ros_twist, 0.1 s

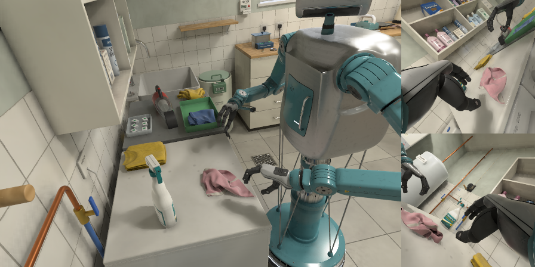R 404 -83 1001, 47 63 -62, 38 49 78, 46, tips 15 16 125, 21 77 126, 4 77 126. L 361 236 944, 47 -30 -83, -68 48 -56, 51, tips 15 -14 124, 21 -80 125, 4 -80 125. Base. Camera 562 820 1555, -5 -84 -53, -99 12 -10

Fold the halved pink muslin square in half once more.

right_twist: {linear: {x: 0.000, y: 0.000, z: 0.000}, angular: {x: 0.00, y: 0.00, z: 0.00}}
right_gripper: {position: 0.045}
right_thumb: {thumb_x: 0.000, thumb_y: 0.000, thumb_z: 0.000}
right_index: {index_x: 0.000, index_y: 0.000, index_z: 0.000}
right_middle: {middle_x: 0.000, middle_y: 0.000, middle_z: 0.000}
left_twist: {linear: {x: 0.007, y: -0.041, z: -0.018}, angular: {x: 0.24, y: 0.25, z: -0.56}}
left_gripper: {position: 0.052}
left_thumb: {thumb_x: 0.000, thumb_y: 0.000, thumb_z: 0.000}
left_index: {index_x: 0.000, index_y: 0.000, index_z: 0.000}
left_middle: {middle_x: 0.000, middle_y: 0.000, middle_z: 0.000}
cmd_vel: {linear: {x: 0.000, y: 0.000}, angular: {z: 0.00}}
